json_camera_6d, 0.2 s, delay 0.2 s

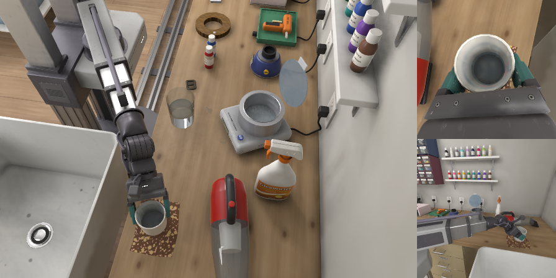R -154 203 895, 16 98 12, -98 17 -11, 77. Camera 944, 0 -54 -84
{"arm": {"position": [-0.154, 0.203, 0.895], "rotation": [0.131, 0.098, -0.987, -0.979, 0.172, -0.113], "gripper": 0.077}}

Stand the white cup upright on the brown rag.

{"arm": {"position": [-0.154, 0.224, 0.927], "rotation": [0.129, 0.080, -0.988, -0.979, 0.171, -0.113], "gripper": 0.072}}
